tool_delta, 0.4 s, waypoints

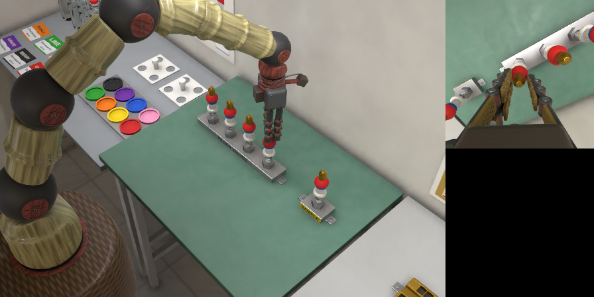R 103 1041 1050, 0 100 0, -25 0 97, 28. Base. Camera 1203, -2 73 69, 100 3 0

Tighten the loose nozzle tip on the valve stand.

R500499500500500486472
